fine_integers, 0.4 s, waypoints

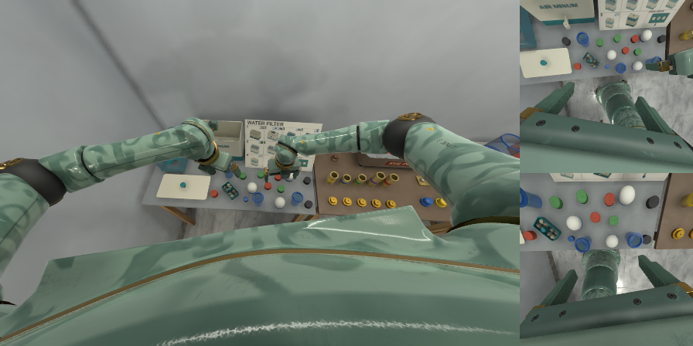R 386 -143 310, 0 0 -100, 0 -100 0, 110. L 380 75 452, 17 -13 -98, -50 -86 3, 110. Base. Head -8 62. Camera 75 -10 961, 47 -7 -88, -14 -99 0
38606,-14293,30958,31415,-3,-18,11000,38035,7497,45186,29398,-7877,3105,11000,0,0,0,-1451,10786

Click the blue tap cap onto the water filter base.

38600,-14289,30979,31410,0,-16,11000,34190,15949,42689,30876,-5568,81,11000,0,-1,0,-1451,10787
